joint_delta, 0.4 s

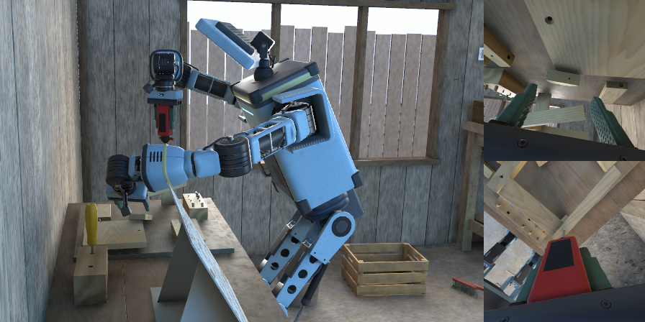R joints 133 14 -84 93 -72 100 -157, 447 -13 1099, -1 -2 -100, 85 -53 0, 42. L joints 100 45 -83 62 130 -84 83, 565 261 897, -21 -70 -68, 95 -30 2, 72. Torso joints 417. Base. Camera 626 1995 1405, -21 -95 -21, -98 21 2

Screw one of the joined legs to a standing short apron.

R500499499499500502500488 L496501500500504504512500 B500500500
